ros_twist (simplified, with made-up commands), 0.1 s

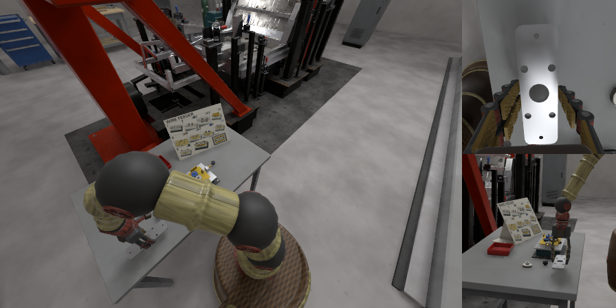R 432 334 74, 0 -2 -100, 100 7 0, 58. Base. Camera 33 146 923, 47 -43 -77, -66 -75 1

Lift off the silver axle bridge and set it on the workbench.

twist: {linear: {x: -0.012, y: 0.019, z: -0.146}, angular: {x: 0.00, y: 0.00, z: 0.00}}
gripper: {position: 0.049}
cmd_vel: {linear: {x: 0.000, y: 0.000}, angular: {z: 0.00}}
